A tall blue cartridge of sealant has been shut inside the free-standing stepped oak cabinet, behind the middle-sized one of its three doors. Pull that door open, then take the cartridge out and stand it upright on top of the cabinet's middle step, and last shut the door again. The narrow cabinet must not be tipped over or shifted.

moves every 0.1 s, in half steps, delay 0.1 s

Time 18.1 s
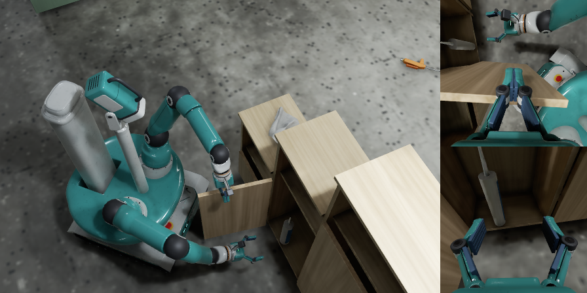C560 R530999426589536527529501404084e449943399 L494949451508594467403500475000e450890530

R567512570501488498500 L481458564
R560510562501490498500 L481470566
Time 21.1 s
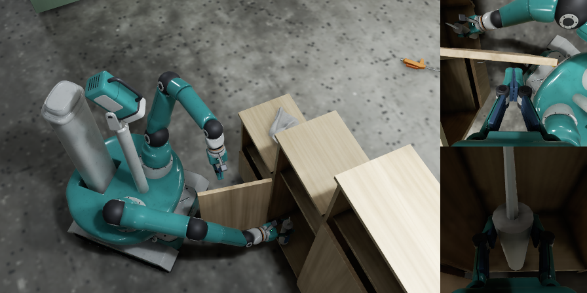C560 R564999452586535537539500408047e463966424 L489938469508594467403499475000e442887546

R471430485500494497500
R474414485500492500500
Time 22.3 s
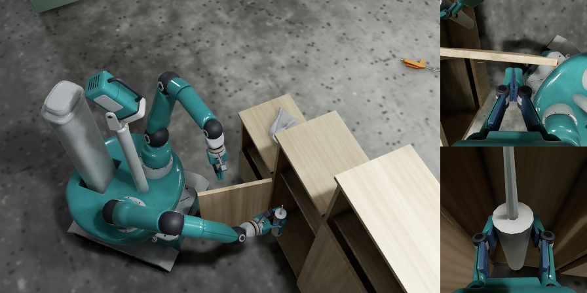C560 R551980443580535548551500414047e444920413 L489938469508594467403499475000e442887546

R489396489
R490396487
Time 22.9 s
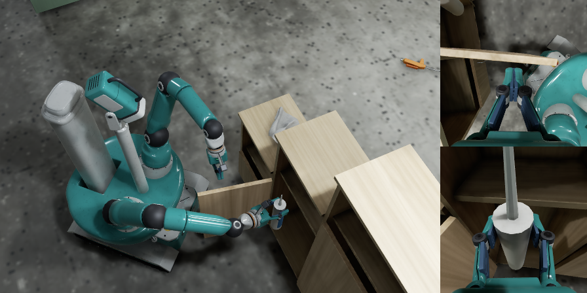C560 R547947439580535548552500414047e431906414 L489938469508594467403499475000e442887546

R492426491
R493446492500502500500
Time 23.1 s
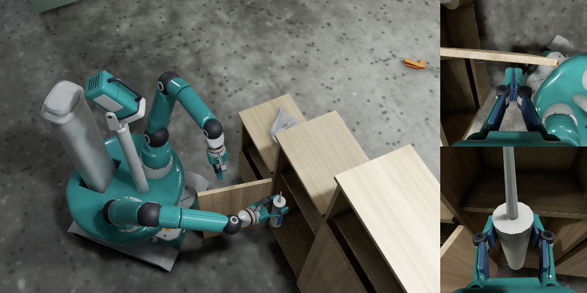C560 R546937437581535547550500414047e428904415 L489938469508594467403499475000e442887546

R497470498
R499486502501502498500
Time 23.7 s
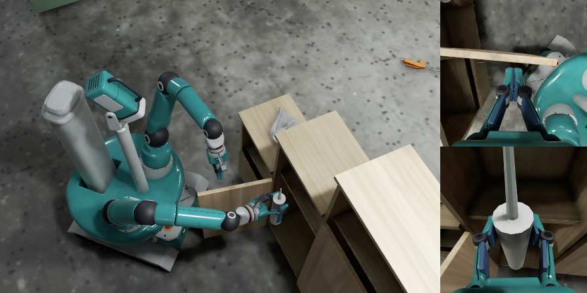C560 R545930437582534546549500413047e426902415 L489938469508594467403499475000e442887546

R498486499e500492500 L499488502e500490500
R500478500e500482500 L500480500e501482498
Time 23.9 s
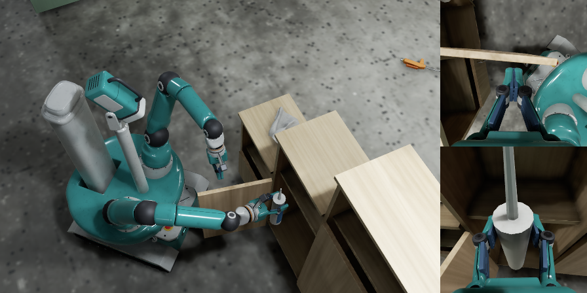C560 R545930436582534546549500413047e426902415 L489937469508594467403499475000e442887546

R499472502e500476500 L498474499e501476498
R499468502e500472500 L500470500e500470500
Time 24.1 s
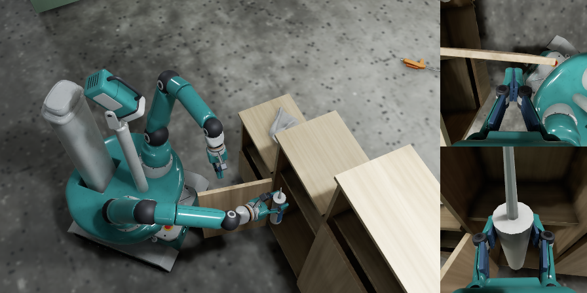C560 R545927436582534546549500413047e426900415 L489935469508594467403499475000e442885546

R497462500e500464500 L499464502e500464500
R498456499e500460500 L499458502e500460500
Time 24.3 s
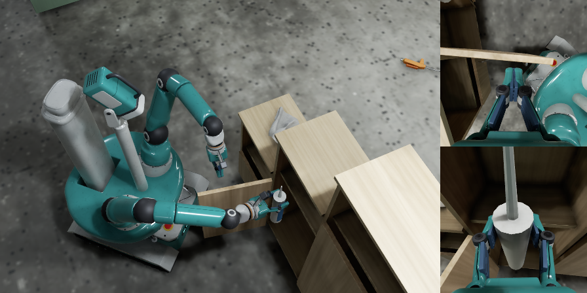C560 R545924437582534546549500413047e426897416 L489931469508594467403499475000e442882546

R498450499e500460500 L498452499e501460498
R500444500e499460502 L498446499e500460497
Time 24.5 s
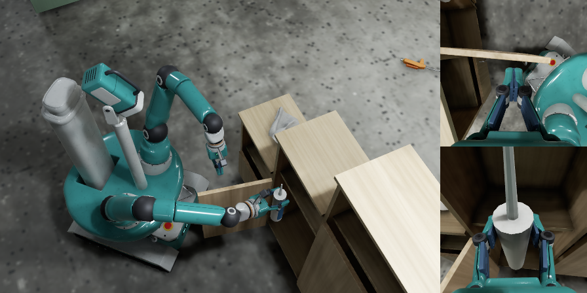C560 R545919436582534546549500413047e426893415 L489927469508594467403499475000e442878546

R499446502e499460502 L500450500e501460498
R499456502e500460500 L499456502e500460500
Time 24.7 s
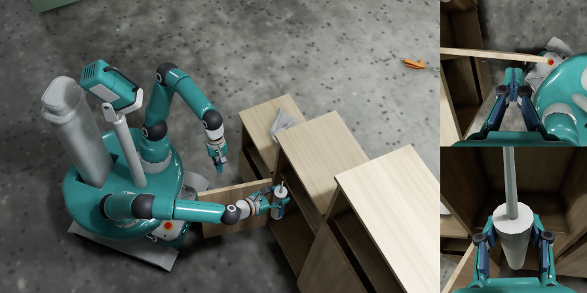C560 R545913436582534546549500413047e426888416 L489921469508594467403499475000e442873545

R499460502e500460500 L499460502e500460500
R498458499e500460500 L497460500e500460500
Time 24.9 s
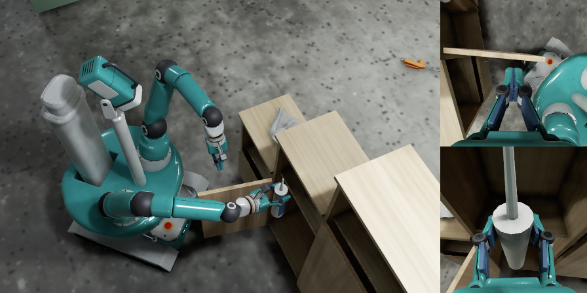C560 R545909436582534546549500413047e426884416 L489916469508594467403499475000e442869545

R498456499e500460500 L497458500e500460500
R497454500e500460500 L500456500e500460500
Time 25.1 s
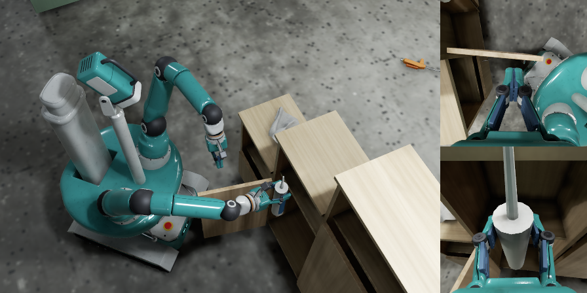C560 R545905436582534546549500413047e426879416 L489912469508594467403499475000e442864545

R499456502e500460500 L500458500e500460500
R499456502e500460500 L499458502e500460500
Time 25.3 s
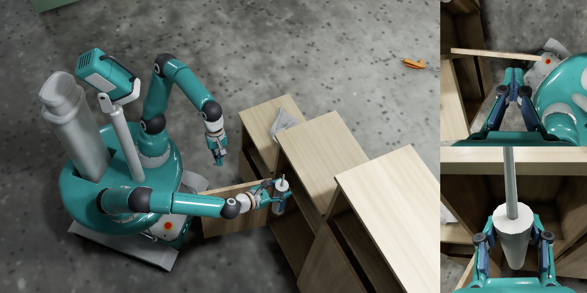C560 R545900436582534546549500413047e426875416 L489908469508594467403499475000e442860545

R500456500e500460500 L499458502e500460500
R497454500e500460500 L499456502e500460500
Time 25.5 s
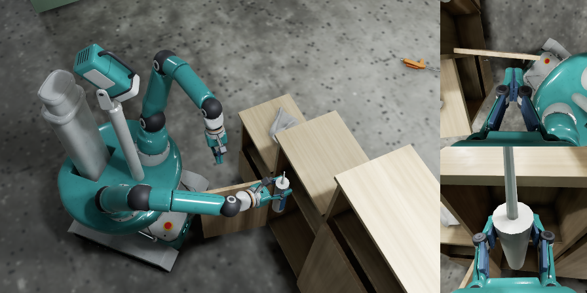C560 R545896436582534546549500413047e426870416 L489903469508594467403499475000e442856545

R497456500e500460500 L498458499e501460498
R497456500e500460500 L498458499e500460500
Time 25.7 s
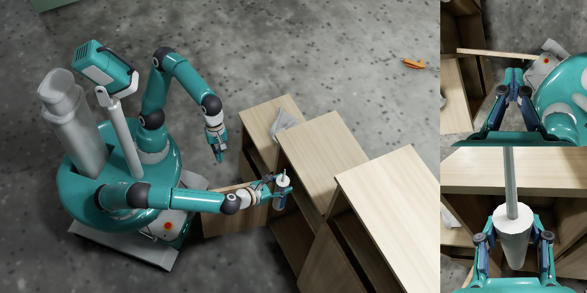C560 R545891436582534546549500413047e426866416 L489899469508594467403499475000e442851546

R500456500e500460500 L499460502e500460500
R500456500e500460500 L499460502e500460500
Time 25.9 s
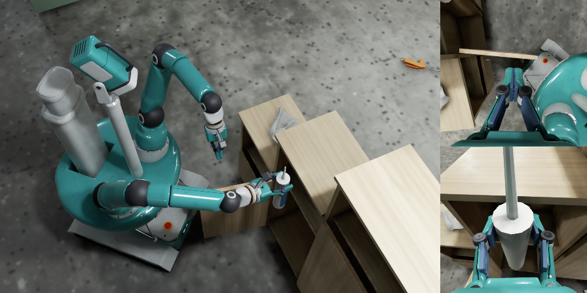C560 R545887436582534546549500413047e426861416 L489894469508594467403499475000e442847545

R497454500e500460500 L500454500e500460500
R497454500e500460500 L498454499e501460498
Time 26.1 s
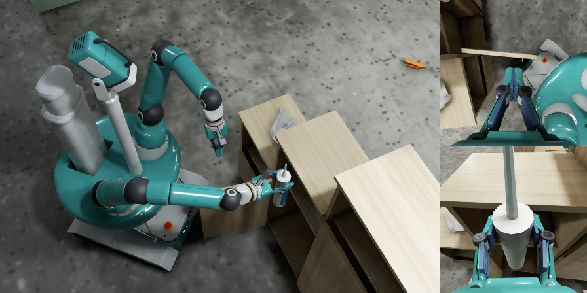C560 R545883436582534546549500413047e426857416 L489890469508594467403499475000e442842546

R497456500e500460500 L497458500e500460500
R499458502e500460500 L499460502e500460500
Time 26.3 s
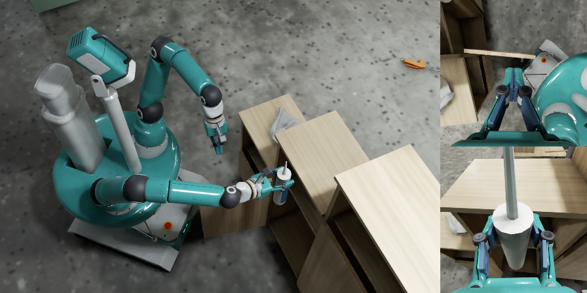C560 R545878436582534546549500413047e426853416 L489885469508594467403499475000e442838545

R500456500e500460500 L499460502e500460500
R498454499e500460500 L497456500e500460500
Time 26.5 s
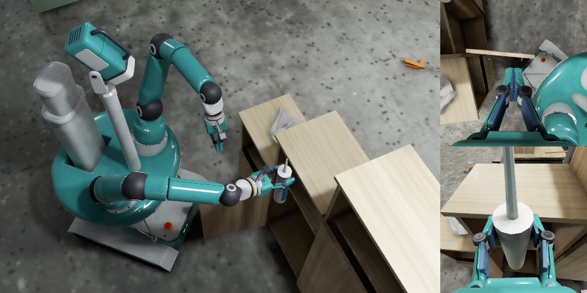C560 R545874436582534546549500413047e426848416 L489881469508594467403499475000e442833545

R497454500e500460500 L497456500e500460500
R497456500e500460500 L500458500e500460500
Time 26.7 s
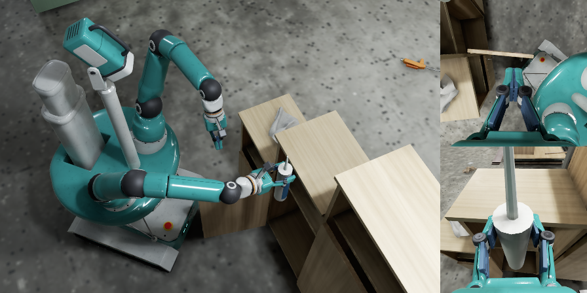C560 R545869436582534546549500413047e426844416 L489876469508594467403499475000e442829545

R499456502e500460500 L500458500e500460500
R500456500e500460500 L499458502e500460500
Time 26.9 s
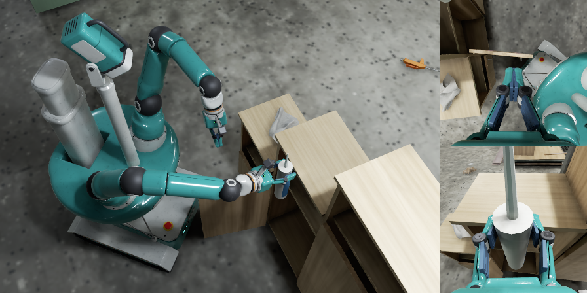C560 R545865436582534546549500413047e426839416 L489872469508594467403499475000e442825545

R497456500e500460500 L497458500e500460500
R497454500e500460500 L497456500e500460500
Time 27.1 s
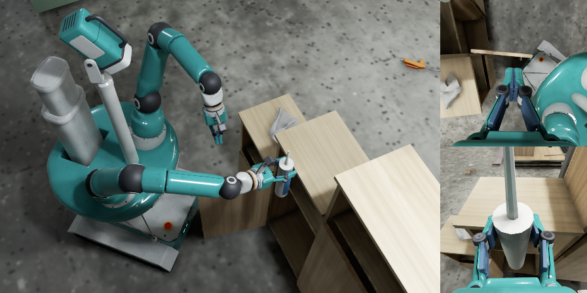C560 R545860436582534546549500413047e426835416 L489868469508594467403499475000e442820545

R497454500e500460500 L499456502e500460500
R499456502e500460500 L499458502e500460500
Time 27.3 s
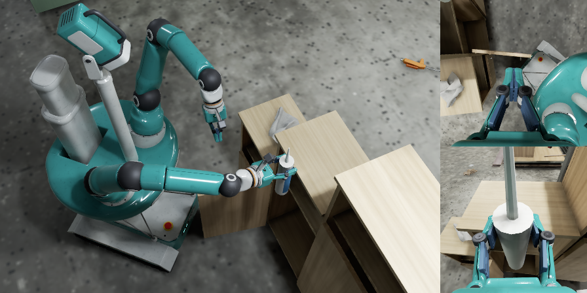C560 R545856436582534546549500413047e426830416 L489863469508594467403499475000e442816545

R499458502e500460500 L499460502e500460500
R497456500e500460500 L498458499e500460500
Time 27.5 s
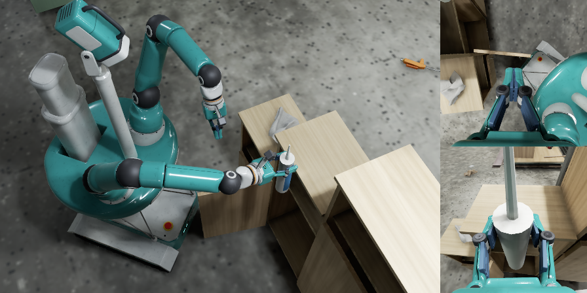C560 R545851436582534546549500413047e426826416 L489859469508594467403499475000e442811546

R498456499e500460500 L498458499e501460498
R498454499e500460500 L497456500e500460500
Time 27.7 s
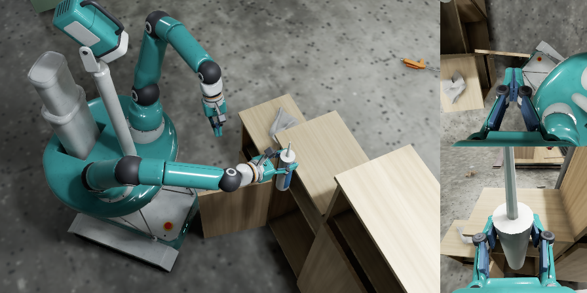C560 R545847436582534546549500413047e426822416 L489854469508594467403499475000e442807545

R499456502e500460500 L499458502e500460500
R499456502e500460500 L499458502e500460500
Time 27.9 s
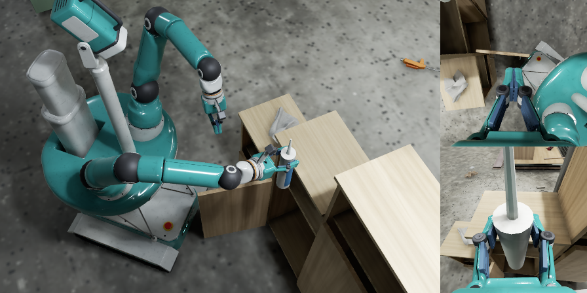C560 R545843436582534546549500413047e426817416 L489850469508594467403499475000e442802545

R497458500e500460500 L499460502e500460500
R497460500e500460500 L499462502e500460500
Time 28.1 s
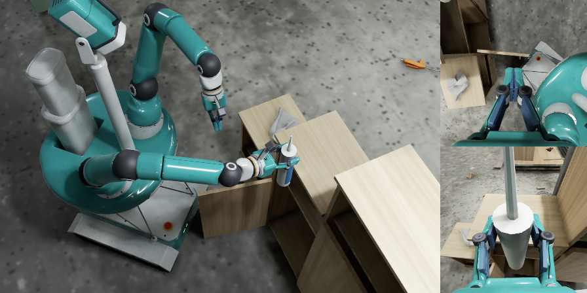C560 R545838436582534546549500413047e426813416 L489846469508594467403499475000e442798545

R497466500e501460498 L497468500e500460500
R497472500e501470498 L498474499e500468500
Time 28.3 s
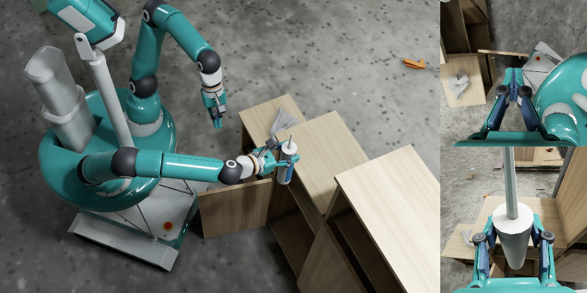C560 R545835436582534546549500413047e426808416 L489842469508594467403499475000e442793546

R498480499e501482498 L500480500e500480500
R500486500e500492500 L499488502e500492500
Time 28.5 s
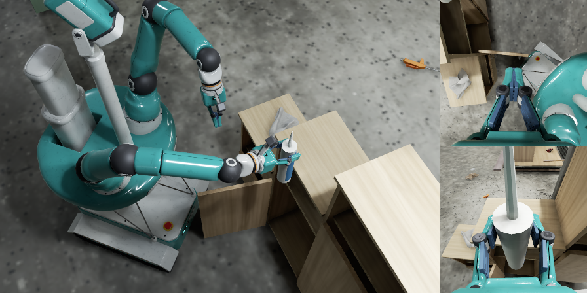C560 R545832436582534546549500413047e426805415 L489840469508594467403499475000e442790546

R499490502
hold
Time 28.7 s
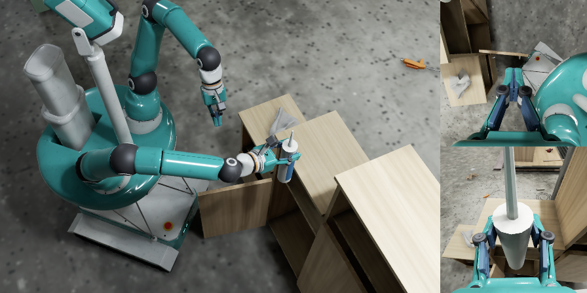C560 R545832436582534546549500413047e426804415 L489839469508594467403499475000e442789546

hold
hold
R503494502 L500516503503500502500
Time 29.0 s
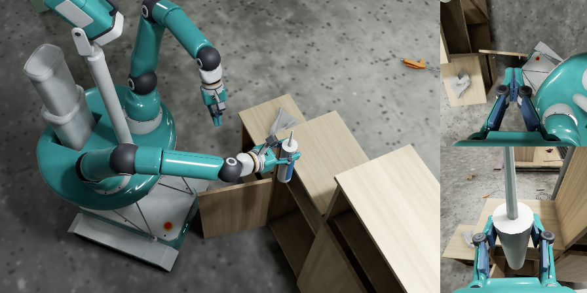C560 R545832436582534546549500413047e426804415 L489839469508594467403499475000e442789546

R509494507 L502540504506500505500
R517496511500502500500 L506562505507502508500
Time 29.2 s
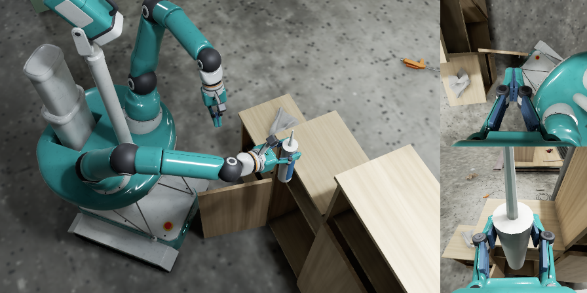C560 R546832437582534546549500413047e426804416 L489842469507595469403499475000e442789545

R521496512 L508576506507502511500
R523496513500504500500 L507588508507502511500
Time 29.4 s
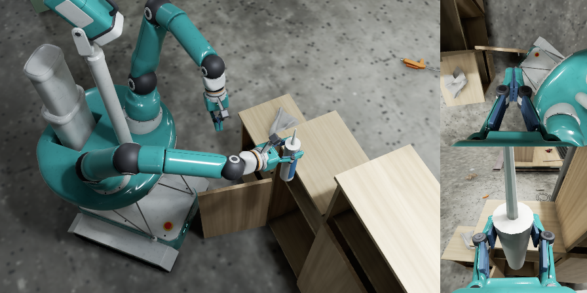C560 R548832438582534546548500413047e428805416 L490850469503596471403496476000e444789544

R525496514 L507596508508502509500
R525496517500504500500 L507596508508502509500
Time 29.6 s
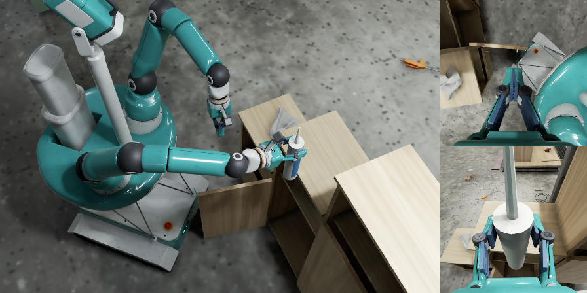C560 R551832439583535544547500412047e431806418 L491861470499597474403492477000e447790542

R525496517 L507596508507502511500
R525496514500504497500 L507596508507502511500
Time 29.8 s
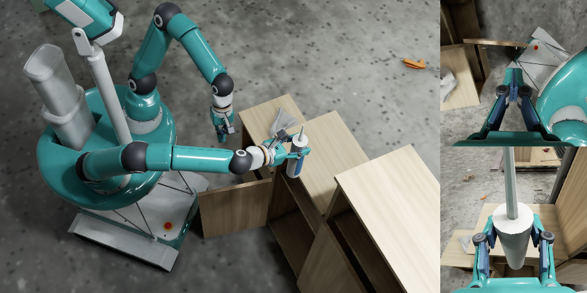C560 R554832441583535543546500411047e433807419 L492872471495597477403489477000e451791539

R525494514 L507596508505502509500
R525494517500502500500 L505596509505502509500
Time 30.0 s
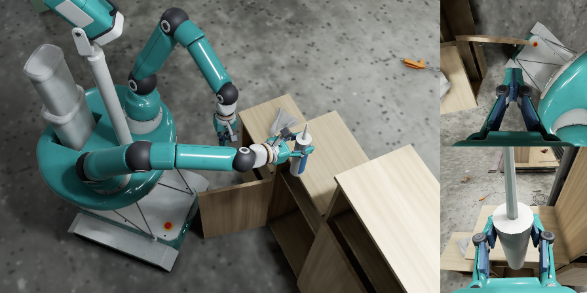C560 R557832443584534542545500411047e436809420 L493883472490597480404486478000e457794535

R525496517500504500500 L505596509505502506500
R525496514 L507596508505502506500
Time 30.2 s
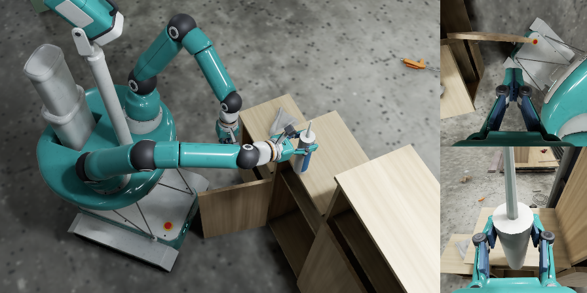C560 R560832445584534542544500410047e438811422 L494894473486597482404483478000e462797532

R525496514500502500500 L507594508502502507500
R526496515500504500500 L507596508501502506500
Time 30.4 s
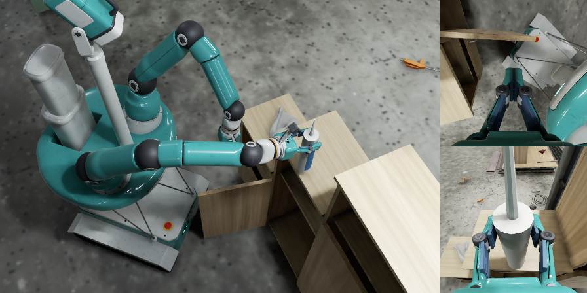C560 R563832446585534541543500410047e441813424 L494905473483597484404480479000e468802528

R525496517 L507596508502502504500
R523494516501504498500 L507596508502502504500
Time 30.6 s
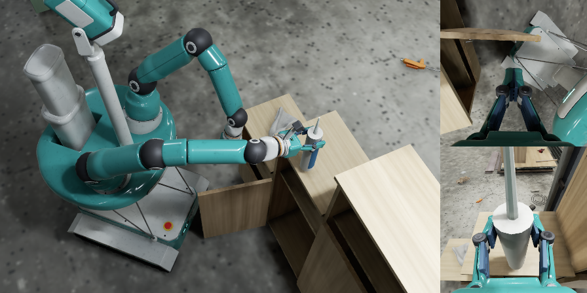C560 R566833448585534539542500409047e444816426 L495917474481597484405478479000e475807525

R525496514 L507594508501500506500
R523496516500502500500 L507594508499500504500
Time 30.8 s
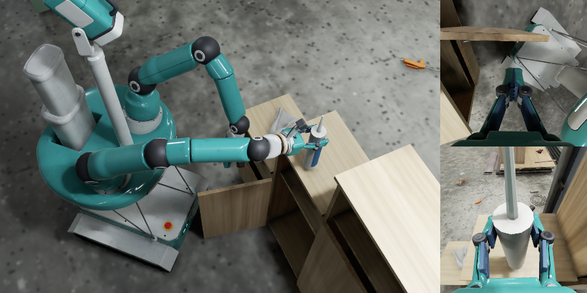C560 R569833449586534538541500409047e447818428 L496928475479597485405476480000e481814522

R522498514500502500500 L506596505499502502500
R519502512 L505592504497502500500
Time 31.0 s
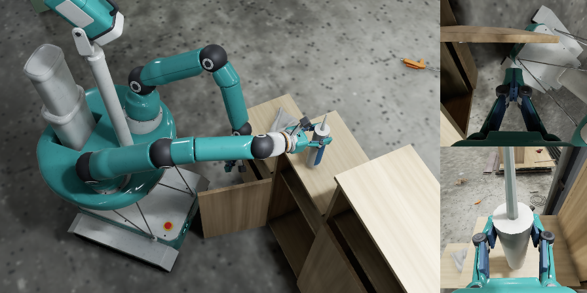C560 R572833451586535538540500409047e450822430 L497939476477596485406474480000e486822520

R515508509500502497500 L505584504
R509508507 L506572502497500500500
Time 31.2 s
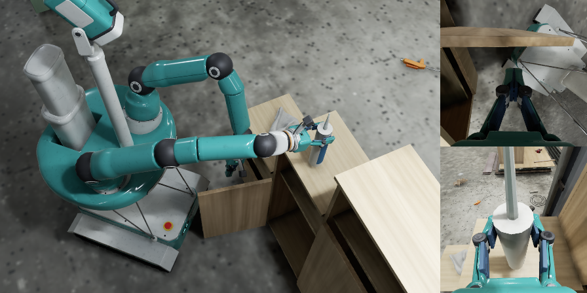C560 R574834452586534538540500408047e453826432 L498949476476596484406473481000e491830518

R503506505500500500500 L504556501
R503506502 L503538500
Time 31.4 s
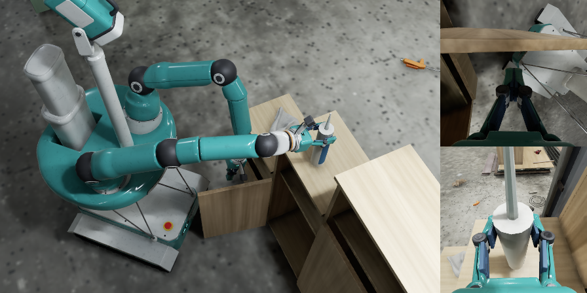C560 R575836453587534537539500408047e454827433 L498957476475595483406472481000e494837518

R502508501 L500522500
R499510502 L499508502
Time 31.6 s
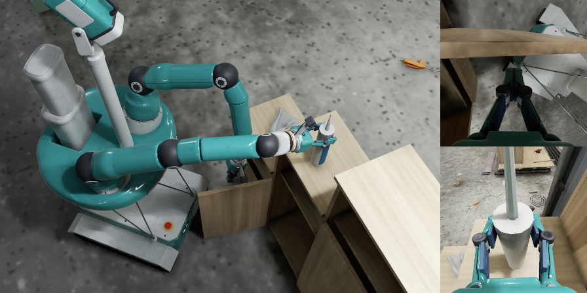C560 R576837453586534537540500408047e455829433 L499961476476595483406473481000e496842517

R497512500500500500533 L499500502
hold
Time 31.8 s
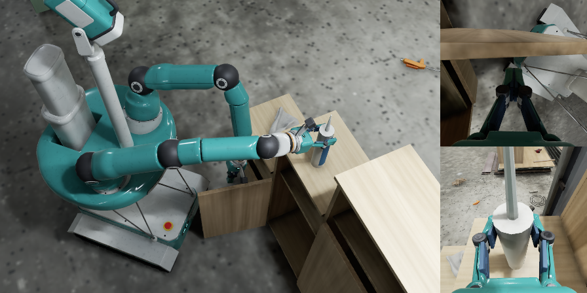C560 R576839453586534537540500408047e455829433 L499962476476596483406473481000e496843517

hold
hold
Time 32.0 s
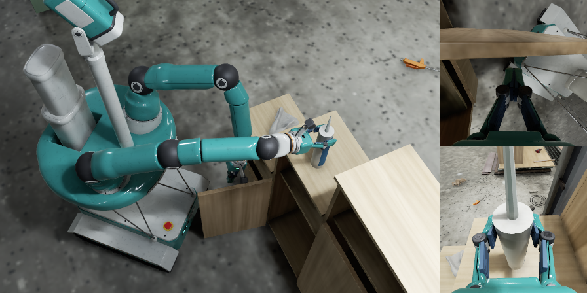C560 R576839453586534537540500408047e454828433 L499962476476596483406473481000e496843517

hold
hold
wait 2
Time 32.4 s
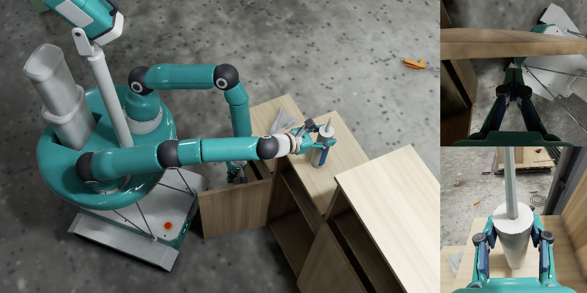C560 R576839453586534537540500408048e454828432 L499962476476596483406473481000e496843517

hold
hold
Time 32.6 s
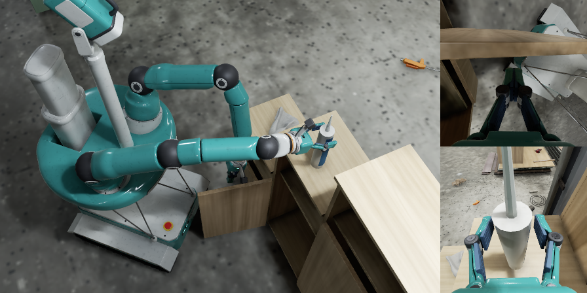C560 R576839453586534537539500408068e454828432 L499962476476596483406473481000e496843517

R499498502
hold
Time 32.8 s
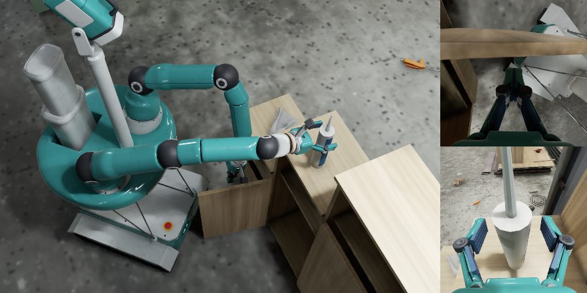C560 R576839453586534537540500408080e454828432 L499962476476596483406473481000e496843517

hold
hold
